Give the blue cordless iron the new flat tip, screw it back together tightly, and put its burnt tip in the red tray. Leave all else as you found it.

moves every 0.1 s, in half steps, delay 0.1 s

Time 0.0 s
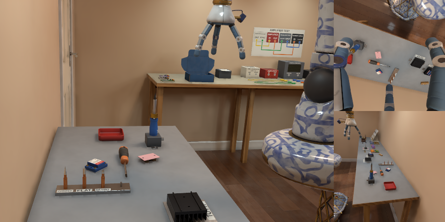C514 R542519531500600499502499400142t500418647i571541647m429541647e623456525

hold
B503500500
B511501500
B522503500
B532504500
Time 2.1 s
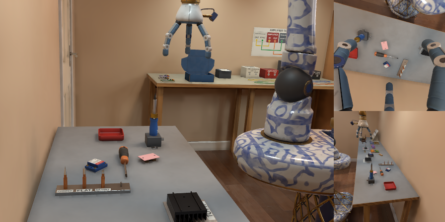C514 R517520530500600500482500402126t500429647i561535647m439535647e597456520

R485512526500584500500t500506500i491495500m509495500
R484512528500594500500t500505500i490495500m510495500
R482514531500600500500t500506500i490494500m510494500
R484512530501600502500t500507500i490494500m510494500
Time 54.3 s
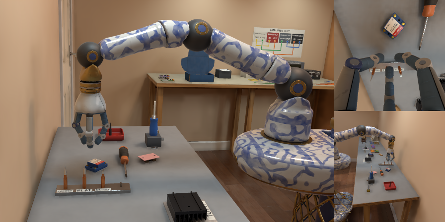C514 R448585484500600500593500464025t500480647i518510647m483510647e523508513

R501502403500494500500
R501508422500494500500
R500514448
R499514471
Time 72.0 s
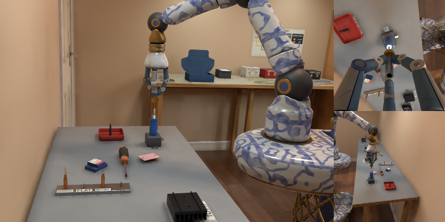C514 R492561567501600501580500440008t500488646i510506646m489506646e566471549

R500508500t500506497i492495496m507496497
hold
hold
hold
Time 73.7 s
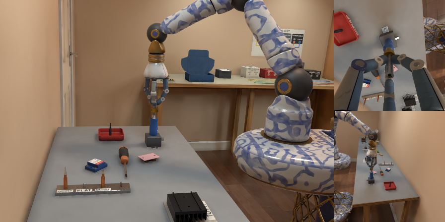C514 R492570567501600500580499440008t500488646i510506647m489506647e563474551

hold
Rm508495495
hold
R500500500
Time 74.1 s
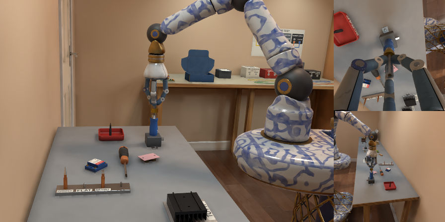C514 R492571567501600500580499440008t500488646i511505647m489506646e563474551

R500506500
R502512499
R502514499
R500512500
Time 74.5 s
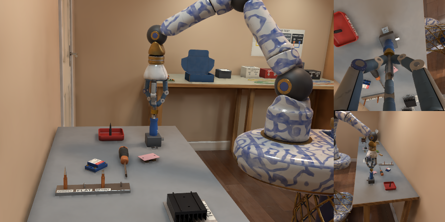C514 R492573567501600500580499440008t500488646i511505647m489506646e563474552

R500510500
R500508500
R500508500
R499508498
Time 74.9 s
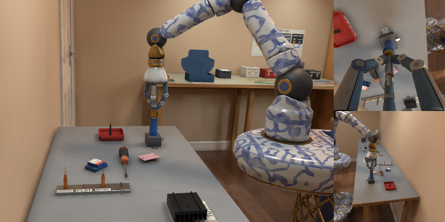C514 R492575567501600500580499440008t500488646i510505647m489506646e562475552

R499508498
R500508500
hold
hold
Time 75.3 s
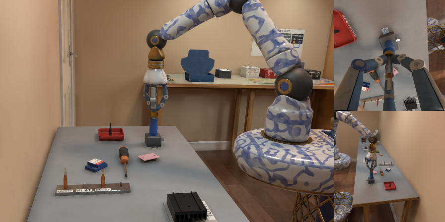C514 R492576567501600500580499440008t500488646i510505647m489506646e562476553

Rt500505498i494497497m506497498
Rt500502499i498499499m502499499
Rt500499500i501500500m499500500
Rt500499500i501500500m499500500
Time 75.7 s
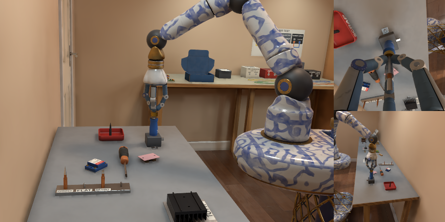C514 R492576567501600500580499440010t500487646i511506647m488506647e562476553

Rt500498500i502501500m499501500
Rt500497500i502501500m498501500
Rt500494500i506504500m495503500
Rt500490500i510506500m491505500
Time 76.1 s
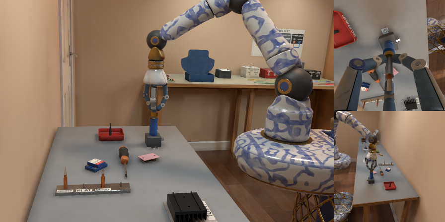C514 R492576567501600500580499440017t500483646i514507647m486508647e562476553

hold
Rm495503500
Ri502502500m498502500
hold
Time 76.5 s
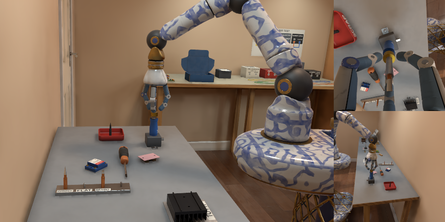C514 R492576567501600500580499440034t500475646i522512647m478512647e562476553

R500502500
R500510500501496502500
R500520500499492503500
R500524500499490503500
R498520501500490500500
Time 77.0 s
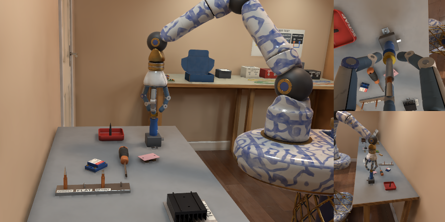C514 R492579567500600500582500443035t500475646i522513647m478513647e561477554

R498512501
R500504500
hold
hold
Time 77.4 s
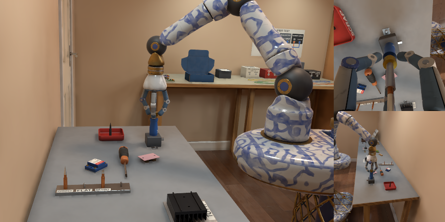C514 R492581567500600500584500446035t500475646i522513647m478513647e560478554

Rt500502500i497498500m502499500
Rt500504500i495497500m504497500
hold
Rt500504501i495497500m504497500
Rt500504501i495497500m505498500
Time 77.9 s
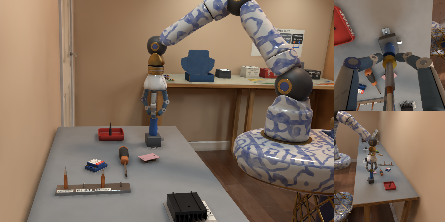C514 R492581567500600500584500446026t500479646i518510647m481511647e560477554

Rt500505500i499500500m501500500
Rt500503499i496498498m504498498
Rt500506497i490495495m509495496
Rt500510495i485491492m514492493
Rt500511495i484491492m515491492
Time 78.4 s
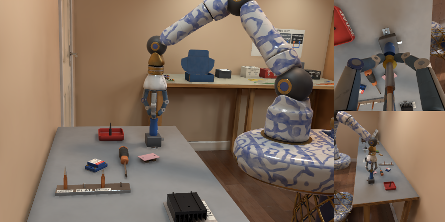C514 R492581567500600500584500446022t500482647i516509647m483510647e560478554

R500500500500508500500i485492492
R500500500500548500500t500510495
R500500500500594500500
R500500500500618500500
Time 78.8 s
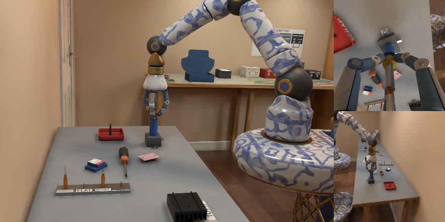C514 R492581567500600500562500421021t500482646i516509647m483510646e559477552

R500500500502622499500
R500500500502624499500
R500500500502624499500
R500500500500622500500
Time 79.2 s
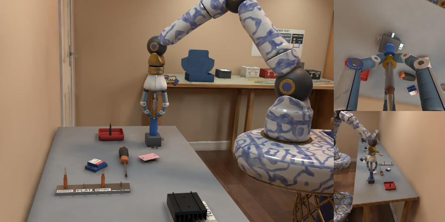C514 R492582567500600500478500402021t500482646i516509647m483510646e557475546

R498502501500622500500
R498502501502624499500
R500500500502624499500
R500500500502622499500
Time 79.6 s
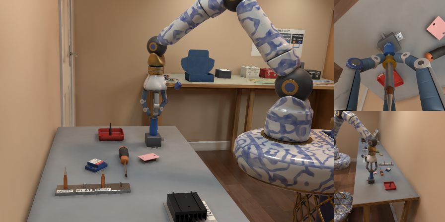C514 R492582567500600500411500455021t500481646i516509647m484509646e554475540

R500500500500622500500
R500500500500624500500
R500500500502624499500
R501500502502622499500
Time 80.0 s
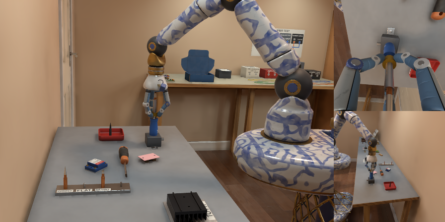C514 R492582567500600500409500541021t500481646i516509647m484509646e551475534

R500500500502622499500
R500500500503624501500
R500500500503624501500
R501500502500622500500
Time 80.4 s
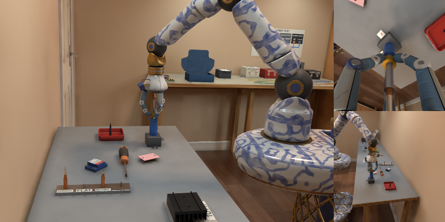C514 R491582567500600500474500596021t500481646i516509647m483509646e548475528

R501500502500622500500
R500500500502622499500
R500500500502624499500
R500500500502624499500
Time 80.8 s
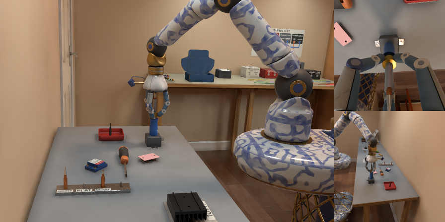C514 R491582567500600500558500582021t500481646i516509646m483509646e545477522

R500500500503624501500
R500500500503622501500
R500500500500622500500
R500500500500622500500
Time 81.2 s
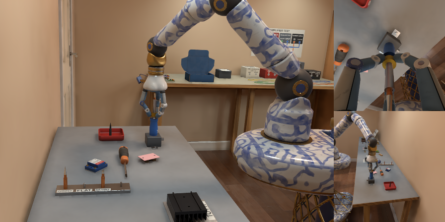C514 R491582567500600500600500507021t500481646i516509646m483509646e542480516

R500500500502622499500
R500500500502610499500
R500500500500596500500e480522471
R500500500500578500500e469542453
